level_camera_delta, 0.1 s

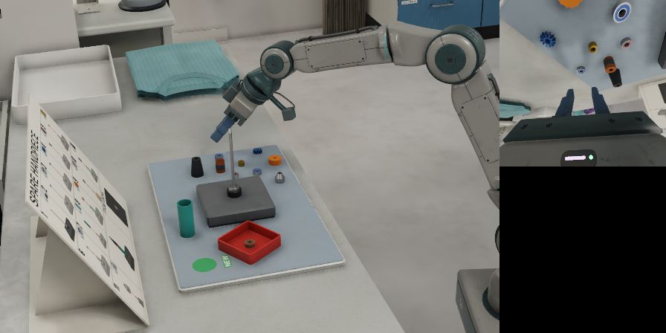R -105 773 1640, -62 77 16, -26 0 -97, 33. Base. Camera 852, -2 47 88, 100 5 0

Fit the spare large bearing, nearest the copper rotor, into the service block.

R498510501
